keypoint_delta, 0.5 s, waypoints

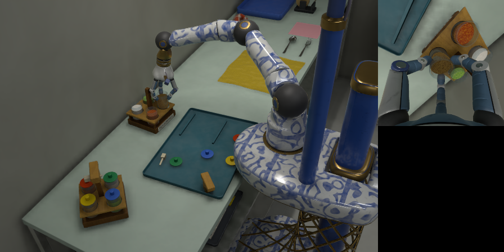R -183 986 1417, -14 99 -8, -95 -11 30, 43, tips 0 -29 146, 26 15 146, -26 15 146. Base. Camera 1927, -4 63 77, 100 7 0

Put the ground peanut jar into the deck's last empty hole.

R499530500487498504515501495t500517493i476488489m524488489
